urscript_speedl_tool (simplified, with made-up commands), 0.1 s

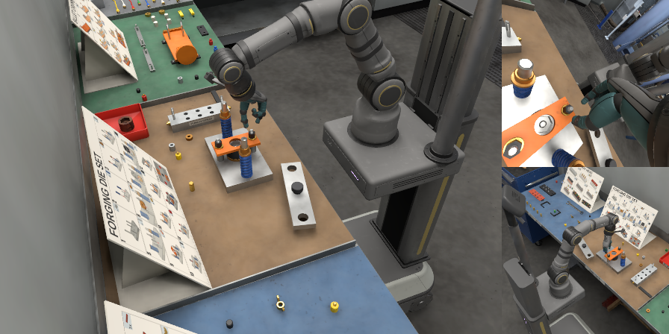R -34 694 911, -14 99 -10, 77 17 62, 16, tips 12 19 104, 13 60 105, 6 36 60. Base. Camera 825, -4 69 73, 100 5 0

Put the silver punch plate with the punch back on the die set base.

speedl(in_tool([-0.049, -0.016, -0.032, -0.07, -0.14, -1.04]), a=5)
rq_move(202)
set_thumb([0.000, 0.000, 0.000])
set_index([0.000, 0.000, 0.000])
set_middle([0.000, 0.000, 0.000])
set_base([0.000, 0.000, 0.00])
